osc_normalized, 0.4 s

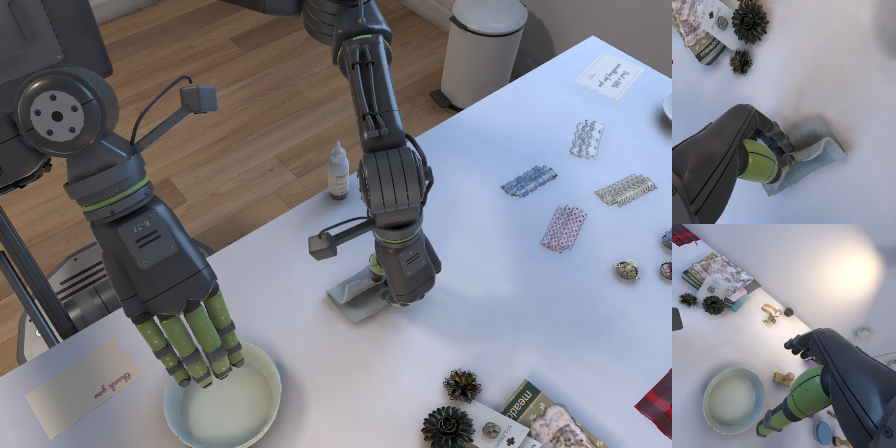R 561 28 979, 0 0 -100, 100 0 0, 96, tips 15 -12 123, 21 106 124, 4 106 125, -13 107 122, -28 104 102. L 548 285 779, -50 10 -86, -86 -3 50, 0, tips 15 -40 124, 21 -55 125, 4 -54 124, -12 -50 122, -27 -52 109. Camera 873 -40 1484, -49 38 -78, 61 79 -1

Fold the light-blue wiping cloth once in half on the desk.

[0.000, 0.000, 0.000, 0.000, 0.000, 0.000, -1.00, 0.000, 0.000, 0.000, 0.000, 0.000, 0.000, 0.000, 0.000, 0.000, 0.000, 0.000, 0.000, 0.000, 0.000, 0.000, 0.003, -0.001, 0.004, 0.000, 0.000, 0.000, 0.73, -0.014, 0.148, 0.040, 0.005, -0.112, 0.020, -0.001, -0.080, 0.013, 0.000, -0.082, 0.000, -0.002, -0.092, 0.000]
